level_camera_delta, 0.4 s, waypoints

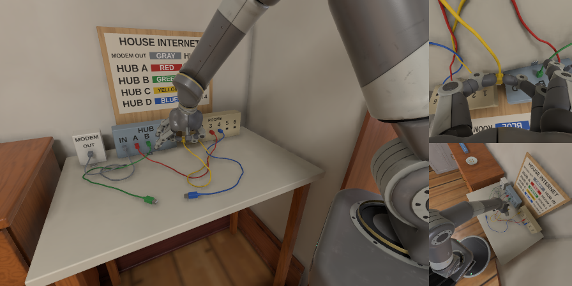R -119 315 705, -20 86 48, -97 -12 -19, 10, tips 0 -19 157, 30 96 176, 0 14 160, -30 94 176. Base. Camera 1223, 0 42 91, 100 -1 0

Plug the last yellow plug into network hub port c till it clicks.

R420527516499465503490t500509496i500500500m500483491r500500500 B500500500
